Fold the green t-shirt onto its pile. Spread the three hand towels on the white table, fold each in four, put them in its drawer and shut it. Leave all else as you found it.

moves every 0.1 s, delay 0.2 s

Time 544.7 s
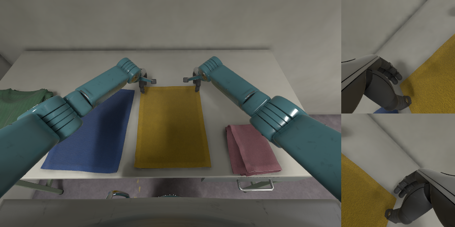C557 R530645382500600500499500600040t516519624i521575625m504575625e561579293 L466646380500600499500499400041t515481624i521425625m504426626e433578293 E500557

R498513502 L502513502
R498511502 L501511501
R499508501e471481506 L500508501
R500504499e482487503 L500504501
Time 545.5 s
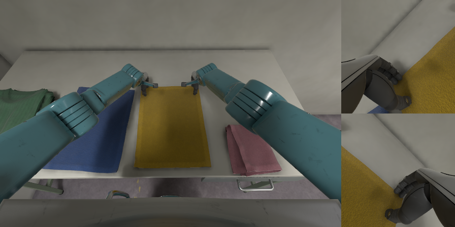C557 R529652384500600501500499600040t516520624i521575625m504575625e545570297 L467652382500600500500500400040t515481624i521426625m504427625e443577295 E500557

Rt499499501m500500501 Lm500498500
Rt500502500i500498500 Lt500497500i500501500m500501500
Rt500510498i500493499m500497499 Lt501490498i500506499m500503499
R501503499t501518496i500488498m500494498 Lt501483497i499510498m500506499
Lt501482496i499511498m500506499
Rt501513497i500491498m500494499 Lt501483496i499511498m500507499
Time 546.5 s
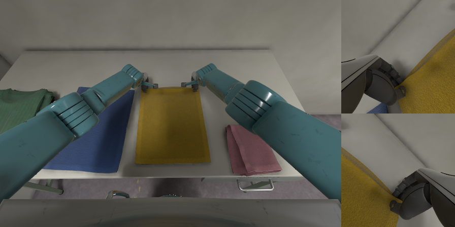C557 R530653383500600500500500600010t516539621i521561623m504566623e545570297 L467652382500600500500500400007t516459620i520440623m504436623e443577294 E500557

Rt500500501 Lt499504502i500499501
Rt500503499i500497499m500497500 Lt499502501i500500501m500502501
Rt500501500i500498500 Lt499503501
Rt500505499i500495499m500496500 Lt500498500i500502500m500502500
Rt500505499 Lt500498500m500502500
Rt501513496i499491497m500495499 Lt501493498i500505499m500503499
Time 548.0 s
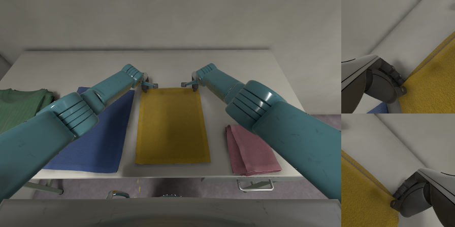C557 R530652384500600500500500600001t515541622i518557624m504557624e545570297 L467652382500600500500500400001t516460622i522444624m504444624e443577295 E500557

Rt503526488 Lm500509496
Rm500491496
Ri504481492 Lt503474487i501519492m500509496
Rt505527487
Ri501480491 Lt504473487m500510496
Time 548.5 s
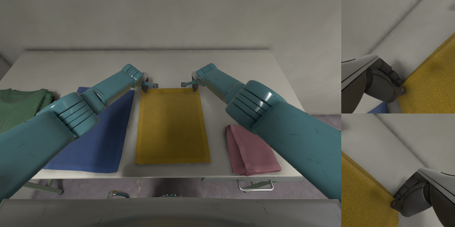C557 R530652384500600500500500600001t514541623i516557624m504557624e545570297 L467652382500600500500500400000t515459623i519444624m504445624e443577295 E500557

Ri494482492m501490496
Ri493484493 Li500520491
Rt504526487i495482492
hold
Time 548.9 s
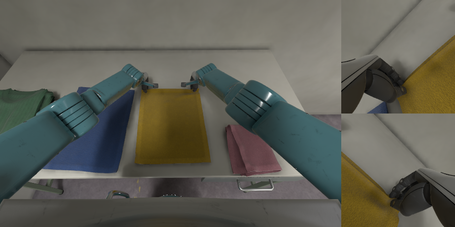C557 R529652384500600500500500600000t515542622i525555624m504556624e545570297 L468652382500600500500500400000t516460623i520444625m504445625e443577295 E500557

R501499501t505527487i498480491e512508498 L499500499t503472486m501510495
R502495500500500500500e531519495 L499495498
R502490498e537519494 L499491498
R501486495m500490495e533513495 L499485497
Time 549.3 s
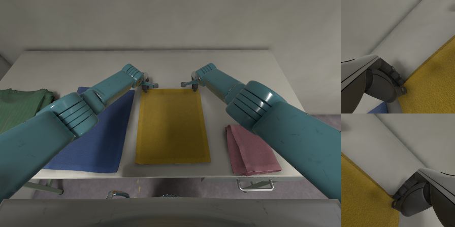C557 R529652384500600500500500600000t512541623i518556625m505555625e546571297 L468652382500600500500500400000t516460623i521444625m504445625e442577294 E500557

R500480494t505528486 L499480495
R501477492 L499477493
R501476490 L500476491e475499497
R501476487 L500476487500500500500
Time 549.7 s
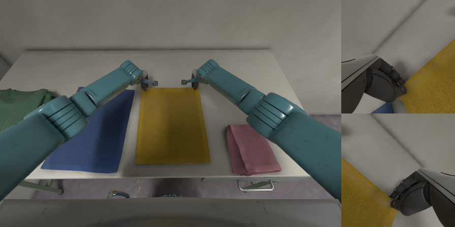C557 R529648382500600500500500600000t514541623i523555625m505556625e560578294 L467647380500600500500500400000t516460623i521444625m504445625e435579293 E500557

R501475483 L500476483501500500500
R502476478500500500500e524508488 L500477478
R502477475501500500500 L500478475
R502480474 L500480473500500500500
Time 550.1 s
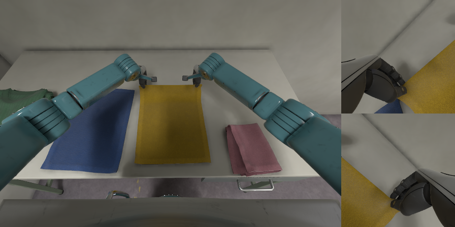C557 R530636376500600501500499600000t514542623i523555625m505556625e572580292 L468636375500600501500501400000t516460623i521444625m504445625e424579291 E500557

R502484474501500500500 L500484473501500500500
R502486473501500500500 L501487472
R502487471501500500500 L501488471501500500500
R501489469502500500500 L500489470502500500500
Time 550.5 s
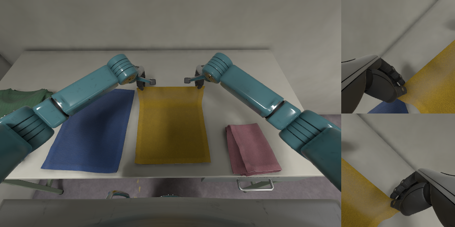C557 R530629367500600502500498600000t514542623i523555625m505556625e581584286 L468628365500600502500502400000t516460623i521444625m504445625e415581287 E500557

R501491469 L500491469502500500500
R502494469501500500500 L501494468e486503489
R502496469501500500500 L501497468501500501500e488503489
R502499468501500500500 L501500468501500501500e489505488
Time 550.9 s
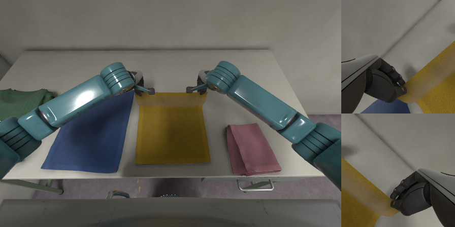C557 R531624354500600506500494600000t514542623i523555625m505556625e588587280 L468623353501600506500506400000t516460623i521444625m504445625e408583281 E500557

R502501467502500499500 L501502467501500500500e490506486
R502504467 L501505467501500500500
R501506468501500500500e512504483 L501506468501500500500
R501508469501500500500e512504484 L501508469501500500500
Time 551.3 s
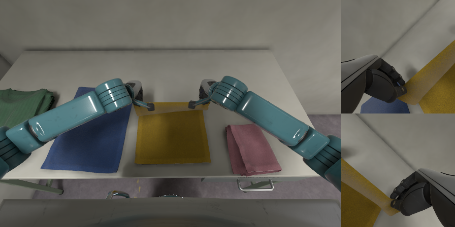C557 R531622339500600508500492600000t514542623i523555625m505556625e594589273 L469622337500600508500508400000t516460623i521444625m504445625e403585276 E500557

R501508471501500500500 L500508472501500500500
R501511474501500500500 L500511474501500500500
R502514476 L500514476501500500500
R501517477501500500500 L501517477501500501500
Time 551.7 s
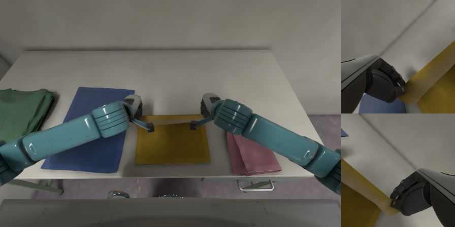C557 R532625326500599510500490599000t514542623i523555625m505556625e598592266 L469625325500599510500510401000t516460623i521444625m504445625e400588269 E500557

R501518479 L501518479502500501500
R501518482502500500500 L500518482
R501516486 L499516485501500500500e497503490
R501511491 L500511490501500500500
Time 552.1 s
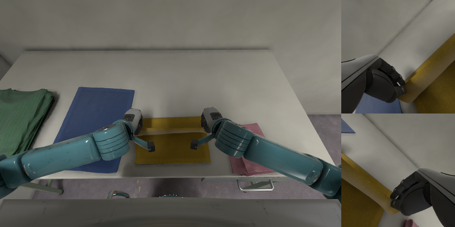C557 R532632316500599512500488599000t514542623i523555625m505556625e600594258 L470632315500599513500513401000t516460623i521444625m504445625e400592262 E500557

L500505496
hold
hold
R500503498 L499503499
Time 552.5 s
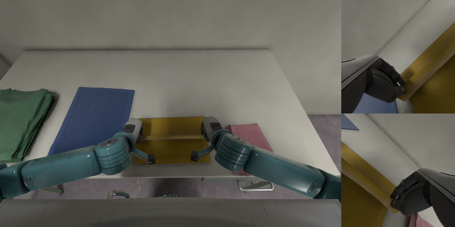C557 R532636312499599514500486599000t514542623i523555625m505556625e601595254 L470636310500599514500514401000t516460623i521444625m504445625e399593259 E500557

R500506497499500499500 L499506497499500500500
R500509495 L500509495498500500500
R501510495498500500500 L500510495
R501510494 L500510495499500500500
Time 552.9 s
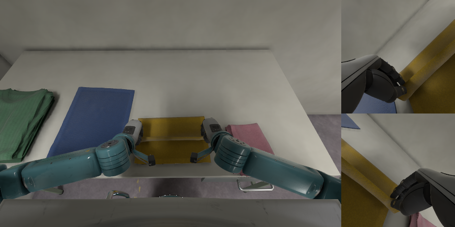C557 R532638311500599513500487599000t514542623i523555625m505556625e601596253 L470638309500599513500513401000t516460623i521444625m504445625e399593258 E500557

R501510494498500500500 L500510494498500500500
R500511495498500500500 L499511495497500500500
R500511496497500500500 L499511496497500500500
R500511497497500500500e500499502 L500511496497500500500
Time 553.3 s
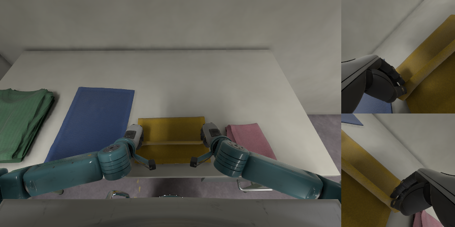C557 R532642308500599510500490599000t514542623i523555625m505556625e601596251 L470642307500599511500511401000t516460623i521444625m504445625e399594257 E500557

R500511497497500500500 L500511496497500500500
R501509498497500500500 L500509497496500500500
R500507498496500500500 L500507499496500500500
R500504499 L499504500
